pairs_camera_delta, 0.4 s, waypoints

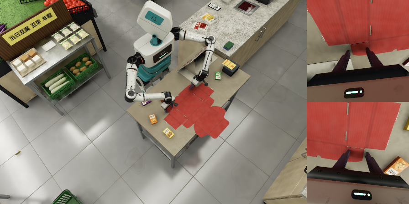R 144 66 1828, 11 44 89, -71 66 -24, 64. L 381 -160 1927, -17 31 94, -70 63 -33, 64. Base. Camera 1664, -8 -48 -88

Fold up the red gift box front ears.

R: position x=+0 y=+3 z=+9 rotation rx=-0.2 ry=+0.1 rz=-0.1 | L: position x=+0 y=+5 z=+9 rotation rx=-0.3 ry=+0.1 rz=+0.0 | base forward=+0 left=+0 turn_left=+0.0
